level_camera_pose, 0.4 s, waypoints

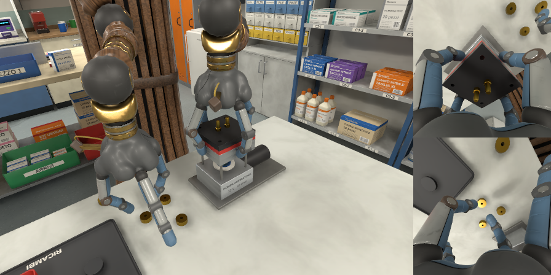R -172 411 409, 0 100 0, 81 0 58, 36, tips 0 -27 179, 143 0 160, 0 28 179, -146 0 158. L 23 329 523, 0 100 0, -81 0 -58, 104, tips 0 62 178, 63 1 179, 0 -61 179, -60 0 178. Camera 472, -3 52 85, 100 5 0
R457603352500600500581500558036t500500500i500500500m500500500r500500500 L506582381500600500419500442104t500500500i500500500m500500500r500500500

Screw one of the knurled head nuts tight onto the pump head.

R457606352500600500581500558036i503500497 L506583381500600500419500442089t500483496i472500493m503526493r524500494
